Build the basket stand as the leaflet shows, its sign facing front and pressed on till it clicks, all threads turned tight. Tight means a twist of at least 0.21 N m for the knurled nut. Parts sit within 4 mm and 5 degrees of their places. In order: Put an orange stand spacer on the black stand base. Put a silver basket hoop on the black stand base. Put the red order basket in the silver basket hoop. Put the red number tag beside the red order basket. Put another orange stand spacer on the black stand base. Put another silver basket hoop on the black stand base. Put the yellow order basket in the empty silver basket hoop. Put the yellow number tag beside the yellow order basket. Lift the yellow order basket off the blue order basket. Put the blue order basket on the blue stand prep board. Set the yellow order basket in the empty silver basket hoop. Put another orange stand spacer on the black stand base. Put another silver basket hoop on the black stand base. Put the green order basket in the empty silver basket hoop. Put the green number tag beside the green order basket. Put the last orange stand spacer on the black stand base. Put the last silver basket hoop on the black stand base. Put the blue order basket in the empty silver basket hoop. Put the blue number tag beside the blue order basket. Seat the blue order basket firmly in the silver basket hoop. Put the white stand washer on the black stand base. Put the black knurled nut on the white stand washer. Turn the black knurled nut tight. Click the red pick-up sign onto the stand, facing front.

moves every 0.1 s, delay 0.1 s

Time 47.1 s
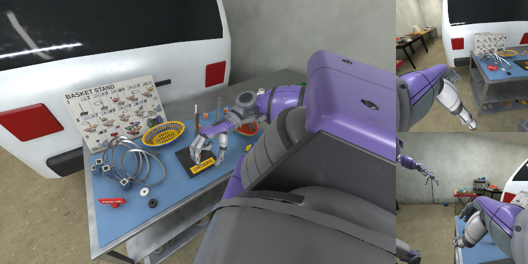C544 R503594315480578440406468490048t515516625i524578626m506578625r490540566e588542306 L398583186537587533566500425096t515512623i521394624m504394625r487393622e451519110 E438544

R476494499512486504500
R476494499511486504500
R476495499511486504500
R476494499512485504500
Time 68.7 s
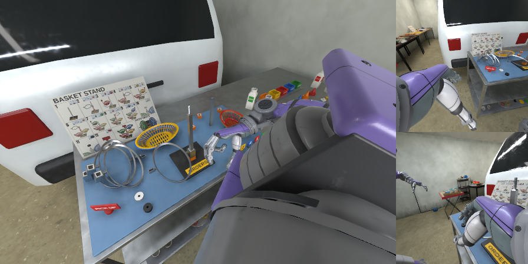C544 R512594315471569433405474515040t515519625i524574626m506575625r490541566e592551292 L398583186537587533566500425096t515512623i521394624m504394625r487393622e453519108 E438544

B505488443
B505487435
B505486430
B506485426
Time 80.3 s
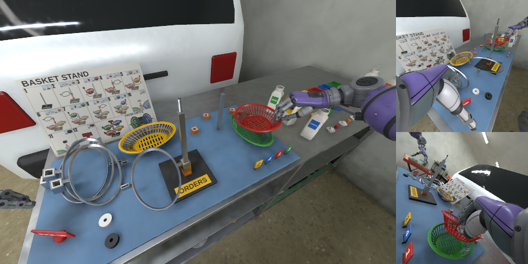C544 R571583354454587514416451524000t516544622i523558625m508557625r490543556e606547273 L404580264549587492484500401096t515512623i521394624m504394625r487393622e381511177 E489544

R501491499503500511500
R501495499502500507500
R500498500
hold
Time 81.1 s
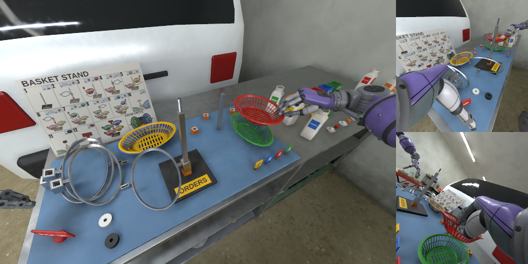C544 R571578354439577519426436521000t516544622i523558625m508557625r490543556e605549273 L404580264549587492484500401096t515512623i521394624m504394625r487393622e381511177 E489544

R496465489499500501500m498483490e510496487
R495454487499500502500t503521491e512491485
R496450485499500502500e512487485
R495448485499500502500t503522490i497486494m503486492e511483487
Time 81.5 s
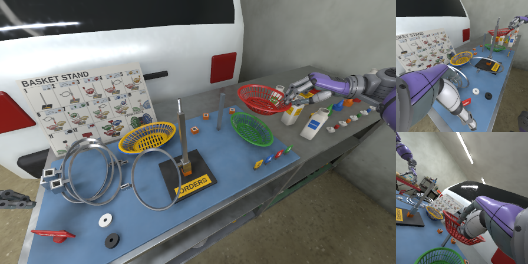C544 R569564350437576518427435522000t515543622i524557625m502555625r490543556e609548268 L404580264549587492484500401096t515512623i521394624m504394625r487393622e381511177 E489544

R495449485499501503500e511480488
R494449485499501503500
R495449485498500502500
R495449485499500502500
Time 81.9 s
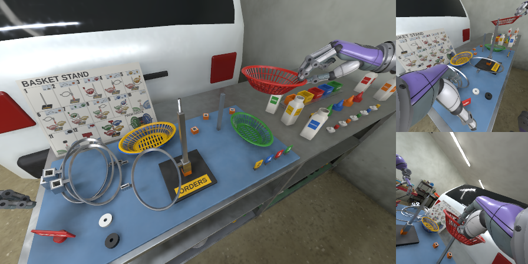C544 R567542344436575517429433524000t515543623i523558625m504555625r490543556e614540262 L404580264549587492484500401096t515512623i521394624m504394625r487393622e381511177 E489544

R495450486499500503500
R495449486499500503500
R494450486499500502500t501521490i498485494m501485491
R493452486499500502500e497490508
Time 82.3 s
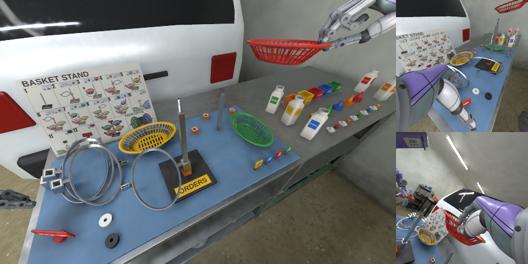C544 R564517336433573516432432526000t515543623i523558625m504555625r490543556e615535262 L404580264549587492484500401096t515512623i521394624m504394625r487393622e381511177 E489544

R490458485499499502500
R486465485499498501500
R482474486500496501500
R477481486500494501500
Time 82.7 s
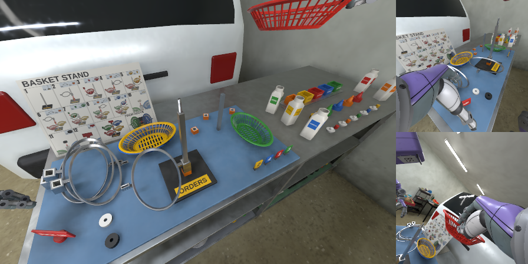C544 R560501331432572514432431526000t516543623i523557625m507555625r490543556e613532266 L404580264549587492484500401096t515512623i521394624m504394625r487393622e381511177 E489544

R472492485501492499500
R467500485501491498500
R462508485501489498500
R458516485502487498500e492506512
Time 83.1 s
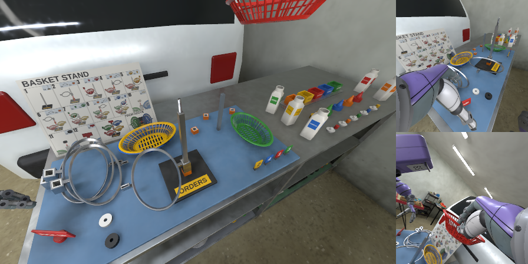C544 R546497323432574505428433516000t516543623i523557625m507555625r490543556e610532271 L404580264549587492484500401096t515512623i521394624m504394625r487393622e381511177 E489544

R456520485502486498500e491508512
R456521485502487498500t499520490i498485493
R454523485502486497500
R455522486502486497500
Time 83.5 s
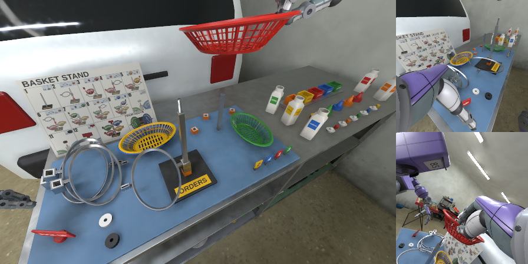C544 R527506316436576494424435499000t516543623i523557625m507555625r490543556e605536277 L404580264549587492484500401096t515512623i521394624m504394625r487393622e381511177 E489544

R455522485501486497500
R455522484501486497500e476509522
R455521484502487497500e475507521
R454521484502487498500e470508522
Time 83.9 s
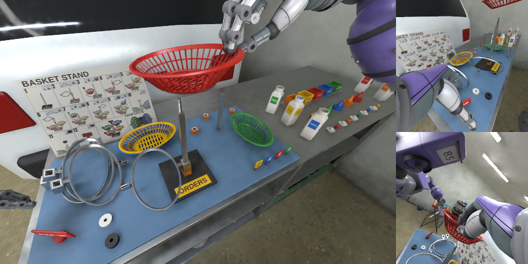C544 R507516309442580482423440481000t516543622i523557625m507555625r490543556e595540287 L404580264549587492484500401096t515512623i521394624m504394625r487393622e381511177 E489544

R456522485502487498500
R457524486502488498500
R463525487502491498500
R469527488501495498500
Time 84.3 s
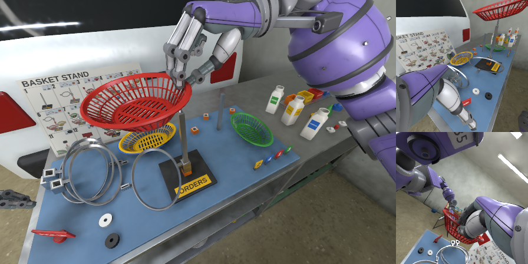C544 R488526302449582475426443465000t516543622i523557625m507555625r490543556e582544297 L404580264549587492484500401096t515512623i521394624m504394625r487393622e381511177 E489544

R476529489501499500500
R483530491501503501500e502514495
R490533493501507501500e513514489
R496536495500511502500
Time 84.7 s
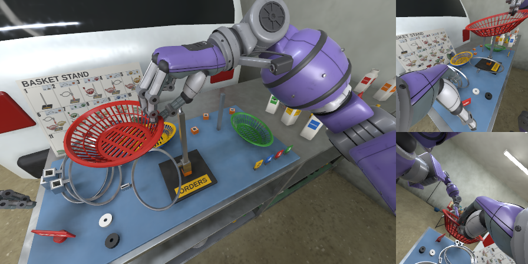C544 R479539298450583476425445464000t516543622i523557625m507555625r490543556e577550298 L404580264549587492484500401096t515512623i521394624m504394625r487393622e381511177 E489544

R502537496500514503500
R507539497500517504500
R509539497500518504500t499520491i498486494m498485490
R509540497500518503500
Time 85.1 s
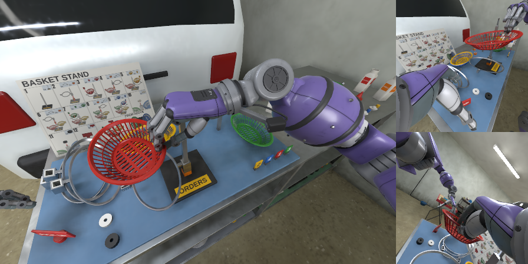C544 R479556297442581488421441482000t516543622i523557625m507555625r490543556e588558288 L404580264549587492484500401096t515512623i521394624m504394625r487393622e381511177 E489544

R508540497500518503500e529503469
R508539498500518504500
R507538498500515503500
R505534497500511502500
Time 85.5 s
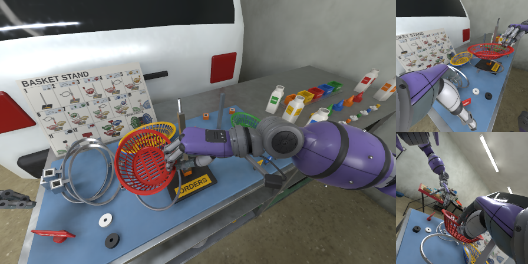C544 R483573296437578505423437503000t516542623i524556625m506555625r490543556e600561273 L404580264549587492484500401096t515512623i521394624m504394625r487393622e381511177 E489544

R503521498500506501500
hold
hold
hold
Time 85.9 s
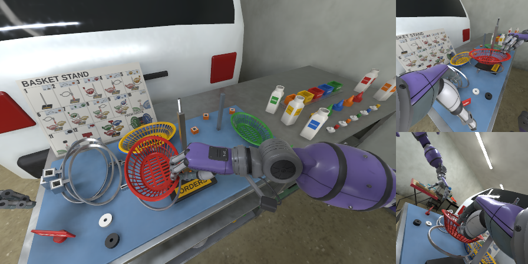C544 R484581295436577509424436509000t516542623i524556625m506555625r490543556e603563268 L404580264549587492484500401096t515512623i521394624m504394625r487393622e381511177 E489544

R499504501499499497500
R498509501498498494500
R496514501496498490500
R496518502495497486500
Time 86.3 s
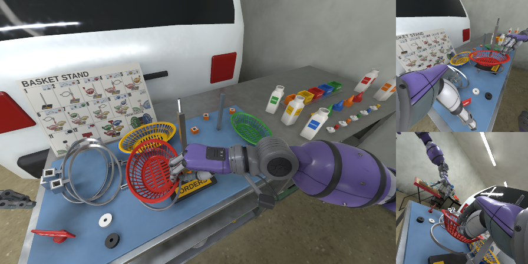C544 R483583295441581506420441509000t516542623i524556624m506555625r490543556e602564269 L404580264549587492484500401096t515512623i521394624m504394625r487393622e381511177 E489544

R496520502494497484500
R496518502495497484500
R496515501496498484500
R496511500497499484500
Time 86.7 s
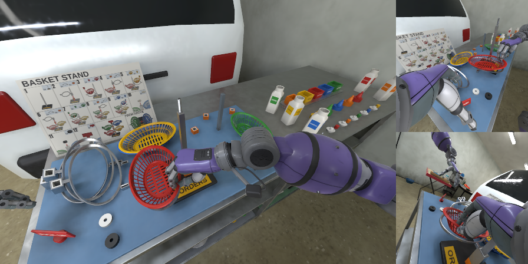C544 R482592296461592497408462509000t515541623i524556624m506554624r490543556e595566276 L404580264549587492484500401096t515512623i521394624m504394625r487393622e381511177 E489544

R496509500497499483500
R497507501498500484500t500524489i497489495m499487493
R498506501498500487500
R498504500499500491500t501527488i498491496m498488494
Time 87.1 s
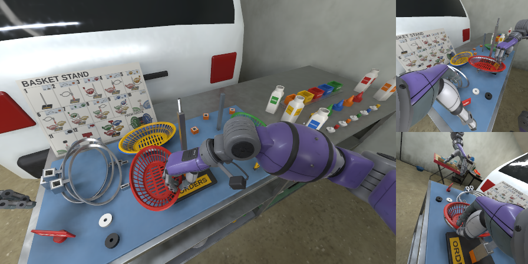C544 R482596296484598494402484510000t515538624i523553623m508553623r490543556e586566284 L404580264549587492484500401096t515512623i521394624m504394625r487393622e381511177 E489544

R499502500500500495500t500526489i499494497m497490495
Rt500522491i500496498m498492496
Rt503523491i500497499
R500501500499500499500t504526489i499495498m500490495
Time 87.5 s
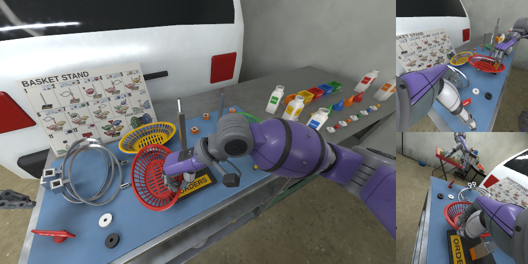C544 R482597296489599494401490510002t513537625i523553623m506554623r490543556e583566287 L404580264549587492484500401096t515512623i521394624m504394625r487393622e381511177 E489544

Rt504529487i498493497m499489494
Rt504530486m499488494
hold
R500501500497500501500
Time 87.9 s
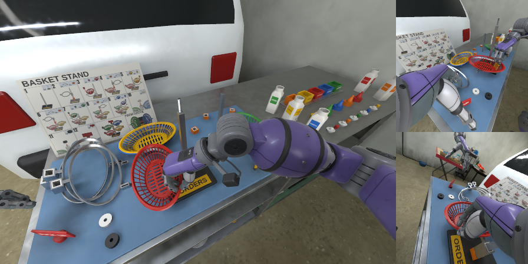C544 R482597296490599493401490510001t512537624i522553623m504554623r490543556e583566287 L404580264549587492484500401096t515512623i521394624m504394625r487393622e381511177 E489544

R500501501493499503500
R501501501492498504500
R501501501493498504500
R500501501495499502500
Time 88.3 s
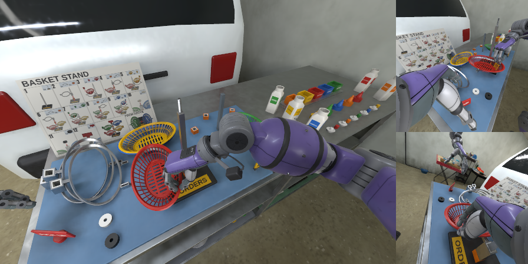C544 R482597296484598485401486509001t513538624i522553623m504554623r490543556e584566286 L404580264549587492484500401096t515512623i521394624m504394625r487393622e381511177 E489544

hold
R500501500
hold
Rt504523491i499494498m501491496
Rt501508498i500498500m501497499
R500500500t500499500i500501500m500501500
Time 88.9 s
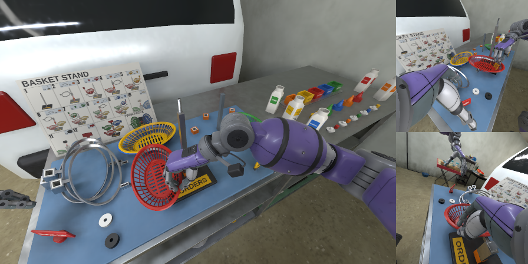C544 R482597296483597482402484508001t513538624i522553623m504554623r490543556e584567285 L404580264549587492484500401096t515512623i521394624m504394625r487393622e381511177 E489544

Rt500498500
Ri500502500m499503500
Rt500498499i500503500m499503500
Rt500494500i500508501m499507501r500499502
